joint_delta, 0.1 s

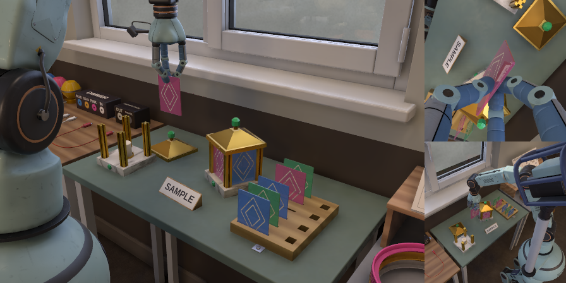R joints -21 20 95 -4 59 22, 460 177 278, 0 -1 -100, 100 1 0, 1, tips 0 -9 147, 7 5 148, -6 5 146. Torso joints 277. Base. Camera -244 -576 547, 69 60 -41, 65 -76 -1

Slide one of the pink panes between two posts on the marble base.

R445534463497505555499t500512494i497493497m506491495
